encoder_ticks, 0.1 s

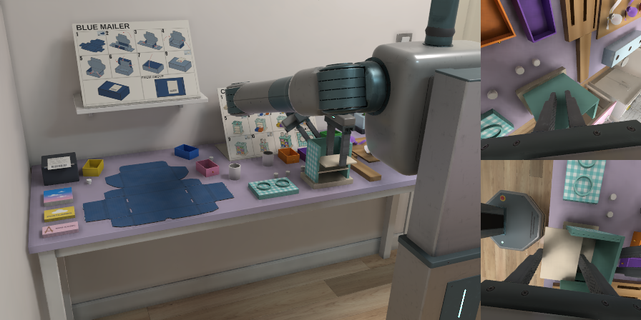R joints 73 19 -88 115 -105 94 6, 470 -9 113, -1 0 -100, 100 -1 -1, 83. L joints 73 18 -86 67 -62 83 -146, 581 -7 106, -51 -45 -73, -1 -85 53, 20. Torso joints 764. Base. Camera -877 820 762, 87 -30 -39, -33 -95 1
2884,2262,1046,3359,849,3113,2118,83,2873,2254,1064,2812,1347,2993,391,20,764,0,0,2048

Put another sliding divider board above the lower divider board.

2887,2263,1048,3334,844,3106,2096,73,2873,2254,1064,2812,1347,2994,392,20,764,0,0,2048
